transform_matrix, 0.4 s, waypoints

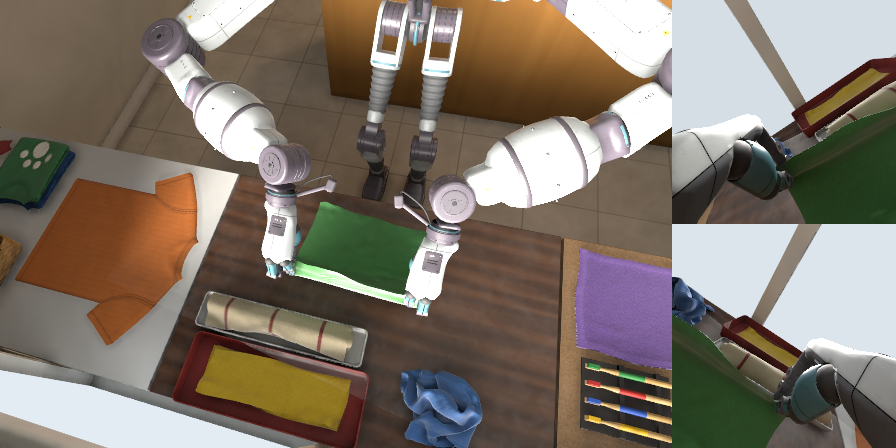R 810 -138 898, 16 0 -99, 99 0 16, 0, tips 21 49 154, 31 62 155, 5 61 154. L 815 160 899, 17 0 -99, -99 0 -17, 0, tips 22 -51 153, 32 -64 155, 6 -56 153. Base. Camera 1102 118 1812, -42 -17 -89, -26 96 -7
right matrix: -0.003 0.987 0.161 0.810 1.000 0.003 -0.001 -0.138 -0.002 0.161 -0.987 0.898; gripper: 0.000; thumb: 0.021 0.049 0.154; index: 0.031 0.062 0.155; middle: 0.005 0.061 0.154
left matrix: 0.004 -0.986 0.166 0.815 -1.000 -0.004 0.002 0.160 -0.002 -0.166 -0.986 0.899; gripper: 0.000; thumb: 0.022 -0.051 0.153; index: 0.032 -0.064 0.155; middle: 0.006 -0.056 0.153
base: 0.000 0.000 0.000

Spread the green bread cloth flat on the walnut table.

right matrix: -0.002 0.985 0.171 0.807 1.000 0.003 -0.002 -0.139 -0.003 0.171 -0.985 0.895; thumb: 0.025 0.080 0.140; index: 0.028 0.041 0.145; middle: 0.007 0.051 0.149
left matrix: 0.013 -0.984 0.177 0.815 -1.000 -0.013 0.002 0.161 0.001 -0.177 -0.984 0.897; thumb: 0.025 -0.080 0.140; index: 0.028 -0.042 0.145; middle: 0.007 -0.051 0.149
